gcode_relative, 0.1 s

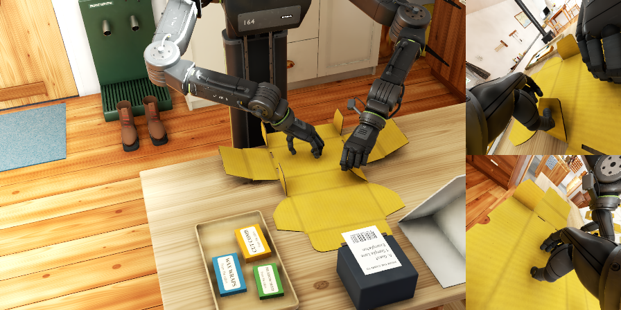R 520 -11 14, 0 1 -100, 21 98 1, 41, tips 14 15 103, 17 66 105, 4 71 105, -11 73 102, -24 74 91. L 644 71 33, 16 -17 -97, -64 73 -24, 16, tips 13 -19 91, 14 -59 91, 5 -37 62, -8 -34 55, -18 -33 50. Base. Camera 1597 -351 896, -78 11 -62, 19 98 -7

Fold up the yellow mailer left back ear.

T1 G91 G1 X0.0 Y0.0 Z0.0 A0.0 B0.0 C0.0 S50.4
T2 G91 G1 X-1.4 Y8.8 Z9.4 A1.6 B0.9 C-3.4 S15.4
